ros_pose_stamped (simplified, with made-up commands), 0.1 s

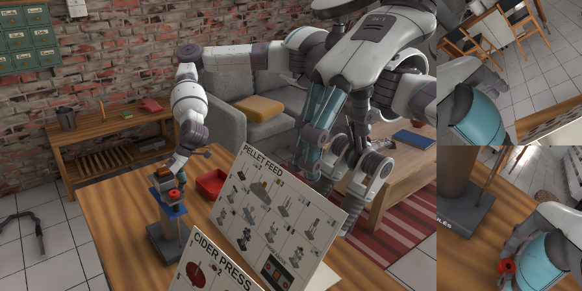R 709 -122 37, 0 1 -100, 100 6 0, 18, tips 21 36 153, 34 75 155, 8 73 154. L 679 524 577, 0 0 -100, -98 -19 0, 119, tips 21 14 152, 30 -130 154, 6 -130 154. Base. Camera 989 773 793, -40 -76 -51, -87 48 -3
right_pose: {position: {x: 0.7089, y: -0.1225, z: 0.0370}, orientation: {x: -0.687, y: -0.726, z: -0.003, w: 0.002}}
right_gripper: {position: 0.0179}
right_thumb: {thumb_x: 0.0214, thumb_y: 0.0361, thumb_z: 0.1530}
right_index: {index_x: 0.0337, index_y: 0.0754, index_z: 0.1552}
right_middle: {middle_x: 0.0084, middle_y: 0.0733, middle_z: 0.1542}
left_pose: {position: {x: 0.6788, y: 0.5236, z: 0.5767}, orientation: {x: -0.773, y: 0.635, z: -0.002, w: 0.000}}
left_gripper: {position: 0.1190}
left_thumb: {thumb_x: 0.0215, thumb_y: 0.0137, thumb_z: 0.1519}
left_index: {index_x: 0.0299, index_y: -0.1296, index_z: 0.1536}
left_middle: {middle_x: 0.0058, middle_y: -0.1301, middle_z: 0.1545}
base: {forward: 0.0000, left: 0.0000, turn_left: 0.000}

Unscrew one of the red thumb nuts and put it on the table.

right_pose: {position: {x: 0.7084, y: -0.1229, z: 0.0253}, orientation: {x: -0.687, y: -0.727, z: -0.004, w: 0.002}}
right_gripper: {position: 0.0028}
right_thumb: {thumb_x: 0.0225, thumb_y: 0.0483, thumb_z: 0.1498}
right_index: {index_x: 0.0326, index_y: 0.0674, index_z: 0.1527}
right_middle: {middle_x: 0.0090, middle_y: 0.0683, middle_z: 0.1520}
left_pose: {position: {x: 0.6787, y: 0.5238, z: 0.5763}, orientation: {x: -0.773, y: 0.635, z: -0.002, w: 0.000}}
